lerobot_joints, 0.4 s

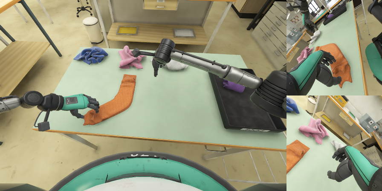R joints 63 31 -76 95 30 -76 70, 545 -65 916, 0 0 -100, 100 -8 0, 47, tips 15 16 124, 21 77 125, 4 78 126, -12 78 122, -28 80 109. L joints 54 86 -90 116 111 -26 -62, 331 259 844, 2 -6 -100, -43 90 -7, 54, tips 15 -13 124, 21 -81 125, 4 -82 125, -12 -82 121, -27 -84 109. Torso joints 328. Base. Head 0 54. Camera 93 0 1371, 54 0 -84, 0 -100 0
{"right_j1.pos": 62.7, "right_j2.pos": 30.9, "right_j3.pos": -75.9, "right_j4.pos": 95.2, "right_j5.pos": 29.9, "right_j6.pos": -75.6, "right_j7.pos": 70.2, "right_grip.pos": 48, "right_thumb_x.pos": 15.4, "right_thumb_y.pos": 16.1, "right_thumb_z.pos": 124.1, "right_index_x.pos": 21.1, "right_index_y.pos": 77.4, "right_index_z.pos": 125.3, "right_middle_x.pos": 3.7, "right_middle_y.pos": 77.8, "right_middle_z.pos": 125.5, "right_ring_x.pos": -12.4, "right_ring_y.pos": 77.8, "right_ring_z.pos": 121.5, "right_little_x.pos": -27.9, "right_little_y.pos": 80.2, "right_little_z.pos": 109.4, "left_j1.pos": 53.7, "left_j2.pos": 86.2, "left_j3.pos": -89.9, "left_j4.pos": 116.3, "left_j5.pos": 111.5, "left_j6.pos": -26.3, "left_j7.pos": -61.8, "left_grip.pos": 56, "left_thumb_x.pos": 15.3, "left_thumb_y.pos": -12.6, "left_thumb_z.pos": 124.3, "left_index_x.pos": 21.0, "left_index_y.pos": -81.3, "left_index_z.pos": 125.3, "left_middle_x.pos": 4.2, "left_middle_y.pos": -81.8, "left_middle_z.pos": 124.9, "left_ring_x.pos": -12.4, "left_ring_y.pos": -81.7, "left_ring_z.pos": 121.4, "left_little_x.pos": -27.3, "left_little_y.pos": -83.8, "left_little_z.pos": 109.3, "t1.pos": 327.6, "forward.pos": 0.0, "left.pos": 0.0, "turn_left.pos": 0.0, "pan.pos": 0.0, "tilt.pos": 54.4}

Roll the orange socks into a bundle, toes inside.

{"right_j1.pos": 62.7, "right_j2.pos": 30.9, "right_j3.pos": -75.9, "right_j4.pos": 95.2, "right_j5.pos": 29.9, "right_j6.pos": -75.6, "right_j7.pos": 70.2, "right_grip.pos": 49, "right_thumb_x.pos": 15.3, "right_thumb_y.pos": 15.4, "right_thumb_z.pos": 124.4, "right_index_x.pos": 21.1, "right_index_y.pos": 77.5, "right_index_z.pos": 125.3, "right_middle_x.pos": 3.8, "right_middle_y.pos": 77.8, "right_middle_z.pos": 125.1, "right_ring_x.pos": -12.8, "right_ring_y.pos": 78.2, "right_ring_z.pos": 121.6, "right_little_x.pos": -27.8, "right_little_y.pos": 79.4, "right_little_z.pos": 109.5, "left_j1.pos": 52.1, "left_j2.pos": 83.6, "left_j3.pos": -90.6, "left_j4.pos": 114.0, "left_j5.pos": 111.4, "left_j6.pos": -24.3, "left_j7.pos": -63.0, "left_grip.pos": 56, "left_thumb_x.pos": 15.2, "left_thumb_y.pos": -12.1, "left_thumb_z.pos": 124.1, "left_index_x.pos": 20.7, "left_index_y.pos": -82.2, "left_index_z.pos": 125.2, "left_middle_x.pos": 4.2, "left_middle_y.pos": -81.8, "left_middle_z.pos": 124.9, "left_ring_x.pos": -12.2, "left_ring_y.pos": -81.6, "left_ring_z.pos": 121.5, "left_little_x.pos": -27.4, "left_little_y.pos": -84.1, "left_little_z.pos": 109.2, "t1.pos": 327.6, "forward.pos": 0.0, "left.pos": -0.1, "turn_left.pos": 0.0, "pan.pos": 0.0, "tilt.pos": 54.4}
